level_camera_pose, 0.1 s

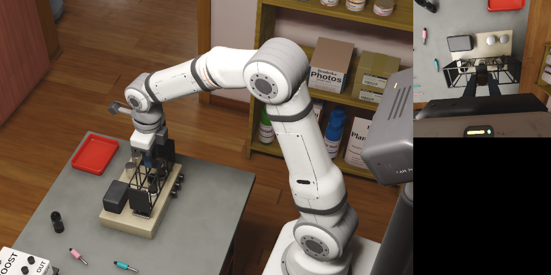R -140 1140 1001, 0 100 0, 31 0 95, 24. Base. Camera 2162, 0 73 69, 100 0 0
R465785500500600500531500595024 B500500500

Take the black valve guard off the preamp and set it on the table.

R466774500500600500531500595000
